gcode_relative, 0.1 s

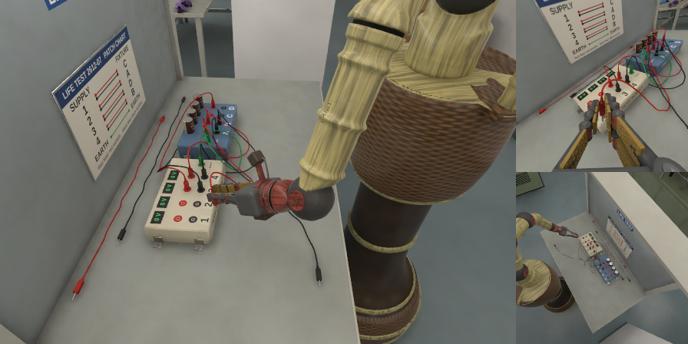R 597 200 166, 63 -57 -53, -74 -64 -20, 11. Base. Camera 550 734 730, -7 -73 -68, -100 9 0

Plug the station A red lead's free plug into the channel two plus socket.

G91 G1 X7.7 Y-9.5 Z1.2 A-3.2 B-1.3 C2.3 S0.0
